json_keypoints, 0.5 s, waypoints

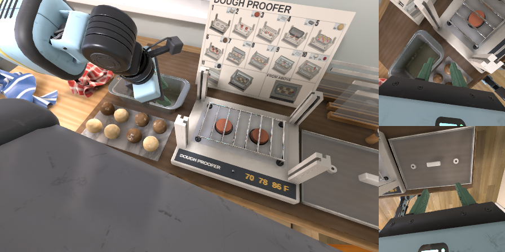R 433 -412 214, 10 2 -100, 18 -98 0, 66. L 438 221 164, 41 -10 -91, -78 -56 -29, 42. Base. Head 24 57. Camera 167 28 503, 50 22 -84, 40 -91 0
{"right": {"points": [420.9, -414.2, 333.5, 424.8, -369.7, 214.2, 440.3, -453.8, 213.9]}, "left": {"points": [388.4, 233.3, 272.7, 413.6, 203.6, 155.1, 461.6, 238.1, 172.9]}, "base": [0.0, 0.0, 0.000], "head": [0.416, 0.990]}

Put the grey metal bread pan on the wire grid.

{"right": {"points": [420.8, -414.0, 333.6, 424.7, -369.6, 214.2, 440.2, -453.7, 214.1]}, "left": {"points": [375.8, 333.5, 258.2, 394.4, 307.9, 138.4, 450.9, 318.4, 160.9]}, "head": [0.415, 0.990]}
